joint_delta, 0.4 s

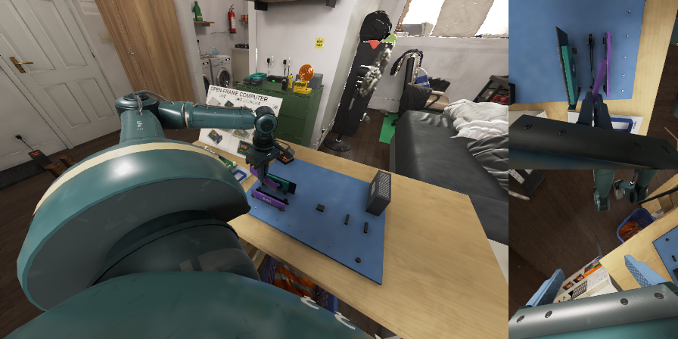R joints 113 67 -81 123 -65 109 -119, 329 -268 295, 1 1 -100, 0 100 1, 110. L joints 54 91 -60 117 87 -84 125, 341 428 94, 0 1 -100, -99 -16 0, 5. Torso joints 379. Base. Head 57 40. Camera 76 71 496, 42 64 -64, 84 -54 0

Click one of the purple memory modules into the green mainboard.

R499500500501499499500500 L557573416479527537232495 T501 B500500500
